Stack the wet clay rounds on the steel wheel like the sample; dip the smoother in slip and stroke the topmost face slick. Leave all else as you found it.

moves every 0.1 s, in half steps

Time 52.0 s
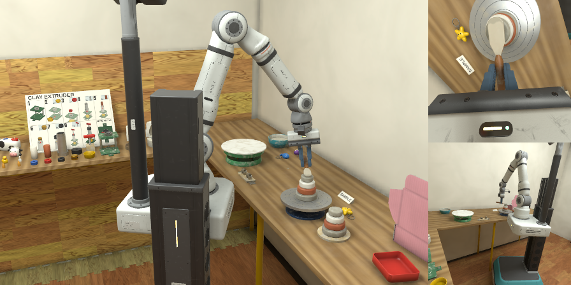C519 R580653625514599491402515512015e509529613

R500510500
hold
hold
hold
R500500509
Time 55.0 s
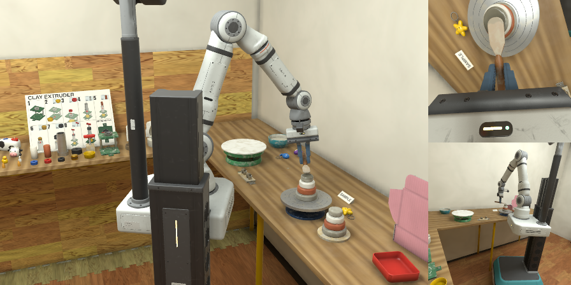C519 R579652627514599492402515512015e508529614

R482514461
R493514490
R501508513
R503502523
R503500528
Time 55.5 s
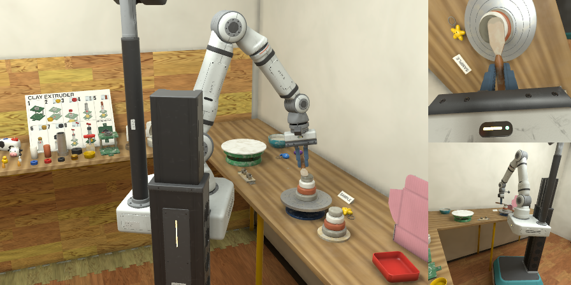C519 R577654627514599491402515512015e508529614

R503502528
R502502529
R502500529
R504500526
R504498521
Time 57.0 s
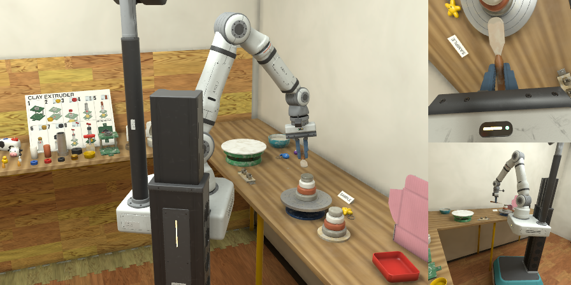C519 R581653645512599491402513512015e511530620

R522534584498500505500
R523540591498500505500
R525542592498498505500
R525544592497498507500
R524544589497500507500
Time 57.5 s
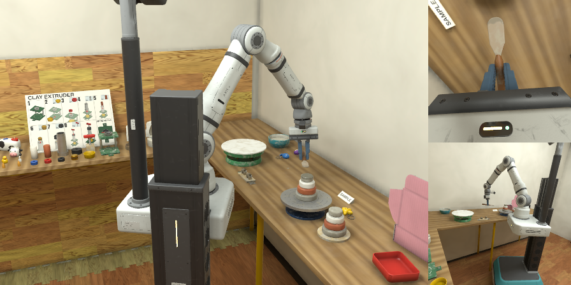C519 R587663669506599487401507511015e526541636

R524544589498500505500
R524544589498500505500
R524548589498500505500
R523550587498500505500
R523552582498498505500
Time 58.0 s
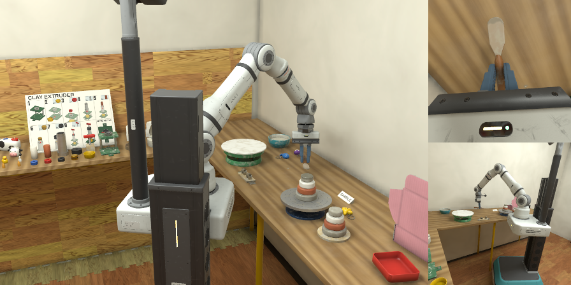C519 R593676692500599484401502511015e537558653

R517556565
R510556546498500504500
R505542522
R503528508
R500520500
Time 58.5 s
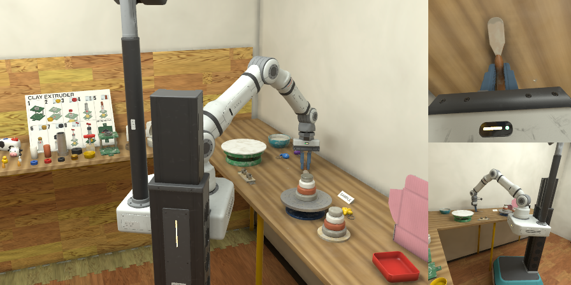C519 R596687701498598483401500511015e542572662

R499516497500500500525
R501510498
hold
hold
hold
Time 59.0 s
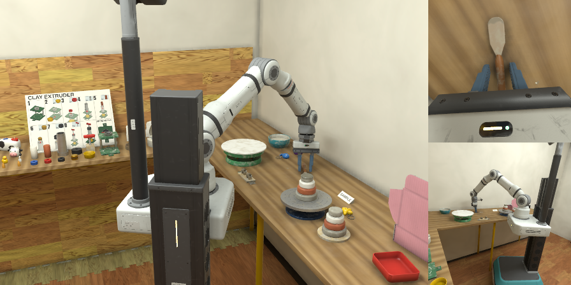C519 R596689701498598483401500511039e543573663

hold
hold
hold
R498488499
R498472499
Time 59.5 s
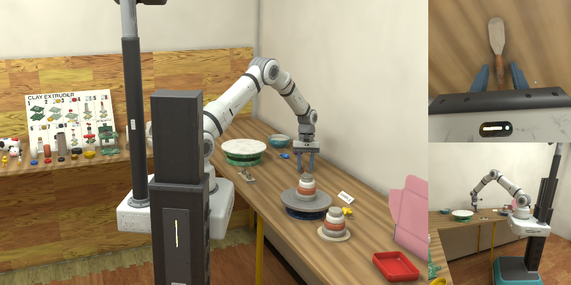C519 R595688701498598483401500511040e542573663

R495448496
R491430491500500500540
R486414487500500500540
R479408484500500500540
R478412481500500500540
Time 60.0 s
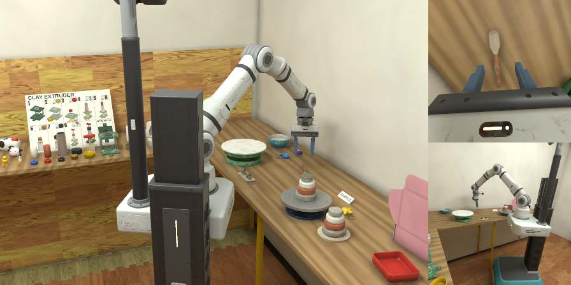C519 R593670698498599483401500511056e536560657

R479422482500500500540
R486444487500500500540
R489466491499500502536
R493484495
hold
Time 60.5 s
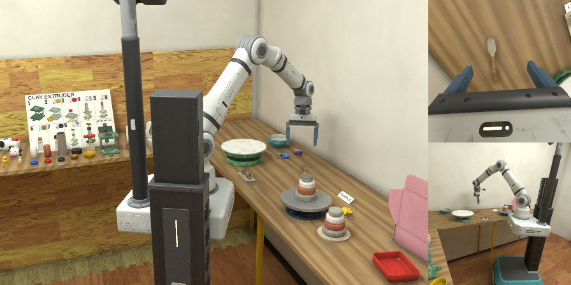C519 R589656695498598483401500511106e530552652

R500500500
hold
hold
hold
hold
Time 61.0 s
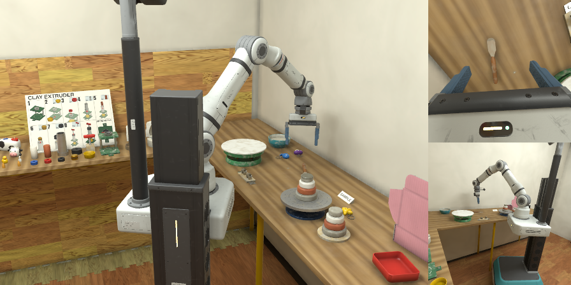C519 R589657695498598483401500511110e530552652

hold
hold
hold
hold
hold
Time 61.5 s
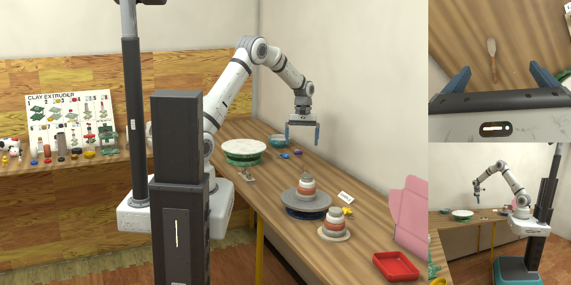C519 R589657695498598483401500511110e530552652

hold
hold
hold
hold
hold
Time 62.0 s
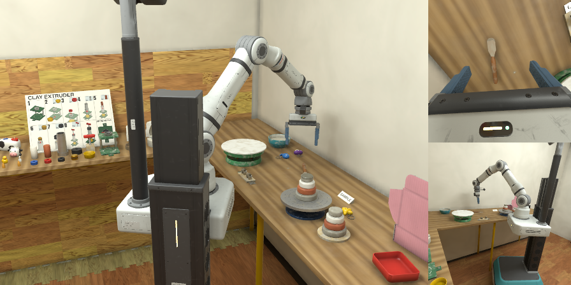C519 R589657695498598483401500511110e530552652

done
